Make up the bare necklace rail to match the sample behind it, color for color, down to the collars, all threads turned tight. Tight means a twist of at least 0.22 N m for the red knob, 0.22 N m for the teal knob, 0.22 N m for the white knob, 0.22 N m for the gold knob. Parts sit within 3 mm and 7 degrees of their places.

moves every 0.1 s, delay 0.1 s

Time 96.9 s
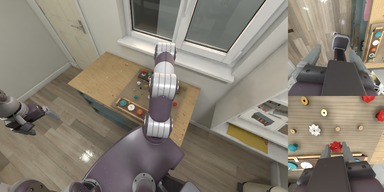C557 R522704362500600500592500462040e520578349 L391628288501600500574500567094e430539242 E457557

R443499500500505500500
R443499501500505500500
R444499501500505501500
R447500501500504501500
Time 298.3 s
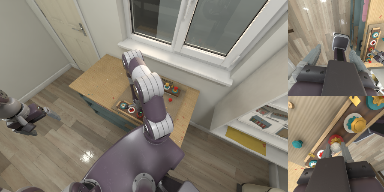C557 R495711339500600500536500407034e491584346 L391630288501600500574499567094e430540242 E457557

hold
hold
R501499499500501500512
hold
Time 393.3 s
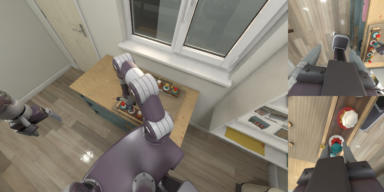C557 R477714350500600500513500401043e481587343 L391633288501600500574499567094e430543242 E457557

R500499499501447500500e501501498
R501499499501467500500e501501498
R501500499500487500500
Re494499508
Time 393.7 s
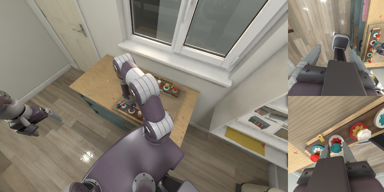C557 R477714350499600500568501427043e481587342 L391632288501600500574499567094e430542242 E457557

R500499499500501500481e496499506
Re495499506 Le500500501
hold
R501500499
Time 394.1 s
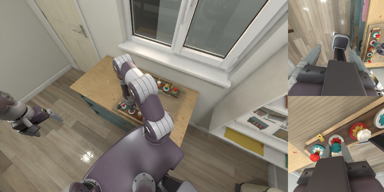C557 R477716350499600500567500426033e481589343 L391635288501600500574499567094e430545242 E457557

R501500499501504500500
R501500499501523500500
R501500499500544500500
R501500499500556500500
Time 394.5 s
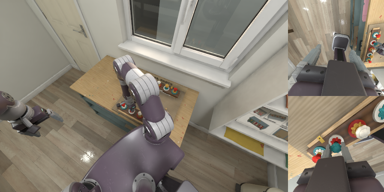C557 R477716350500600500542501409033e481589342 L391635288501600500574499567094e430545242 E457557

R500500499500559500500
R500500499500559501500
R500499499500556501500
R501499499500536500500
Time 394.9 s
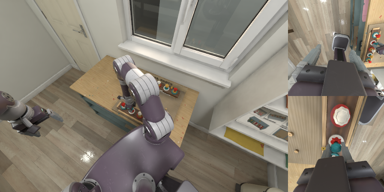C557 R477716350500600501463500407035e482589341 L391635288501600500574499567094e430545242 E457557

R501499498500514500500
hold
hold
R501499499500501500500
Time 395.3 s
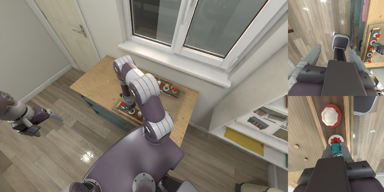C557 R477716350500600501452500412034e482589341 L391635288501600500574499567094e430545242 E457557

hold
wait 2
R500499499500501500518
hold
hold
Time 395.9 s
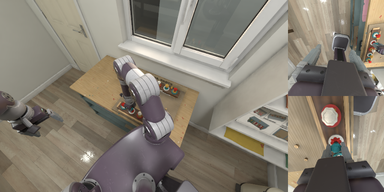C557 R477716350500600501452500412050e481589341 L391635288501600500574499567094e430545242 E457557

hold
R503500498
R512500492
R523499486
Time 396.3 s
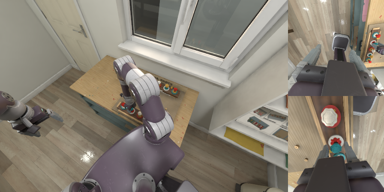C557 R479716349500600500451500413052e483589340 L391635288501600500574499567094e430545242 E457557

R534498480
R539499477
R533500479
R521500485
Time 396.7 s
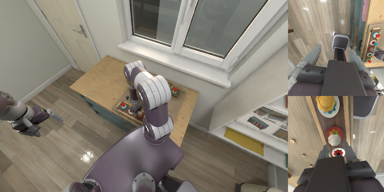C557 R492716341499600501451500413052e496589331 L391634288501600500574499567094e429545242 E457557

R510500492
hold
hold
hold
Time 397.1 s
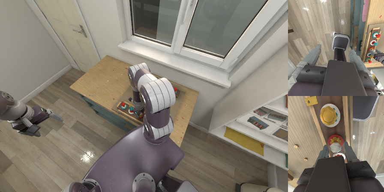C557 R495716339500600500451500413052e498589330 L391635289501600500574499567094e430545242 E457557

R501499499
hold
R501499499500496500491
R501499499500477500500
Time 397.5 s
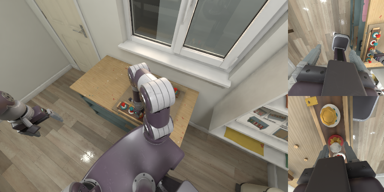C557 R495716339500600500453500412047e498589330 L391635289501600500574499567094e430545242 E457557

R501499499500456500500
R500499499501445500500
R500499499501443499500
R501499499500444499500
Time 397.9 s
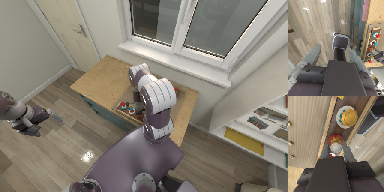C557 R494716339500600501523501403043e498589329 L391635289501600500574499567094e430545242 E457557

R501499499500447500500
R500500499500467500500e500500502
R500500499500488500500e501501497
Re502501497
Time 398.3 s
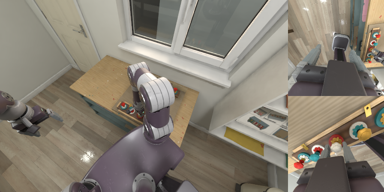C557 R494716339500600501568501427043e498589330 L391634288501600500574499567094e430544242 E457557

R501499499500501500481e501500500
Re501500500
R500499500e501500500
Re500500500
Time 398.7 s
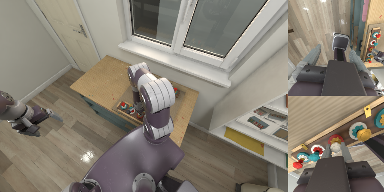C557 R495716339500600500568500426033e498589330 L391634289501600500574499567094e430544242 E457557

R500499500500504501500
R500499500500523501500e500500501
R499499500500545501500
R499499499500557501500
